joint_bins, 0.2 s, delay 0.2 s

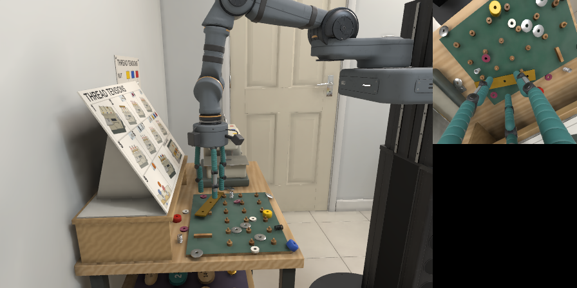R joints -1 -7 68 103 17 11 -25, 564 61 62, 0 5 -100, -17 98 5, 58. Torso joints 867. Base. Camera 561 832 413, -2 -96 -26, -100 2 -2

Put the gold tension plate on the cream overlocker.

129 126 137 121 135 126 123 115 128 128 128 128
